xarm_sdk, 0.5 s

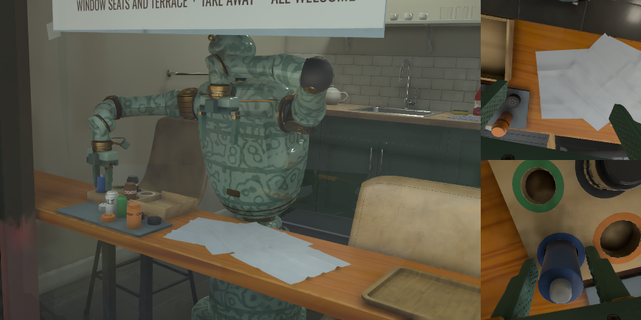R 470 -319 47, -1 0 -100, 0 100 0, 52. L 394 120 254, 0 0 -100, 0 100 0, 110. Base. Camera 1525 1072 474, -78 -60 -19, -61 79 4
right.set_servo_cartesian([470.2, -319.4, 47.4, -179.7, -0.4, 179.9])
right.set_gripper_position(400)
left.set_servo_cartesian([394.3, 119.8, 254.1, 180.0, -0.1, 180.0])
left.set_gripper_position(850)
base.move(0.0, 0.0, 0.0)

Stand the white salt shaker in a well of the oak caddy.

right.set_servo_cartesian([470.8, -318.5, 108.7, -179.7, -0.3, 179.9])
left.set_servo_cartesian([394.1, 119.8, 254.2, 180.0, 0.0, 180.0])
base.move(0.2, 0.1, 0.0)
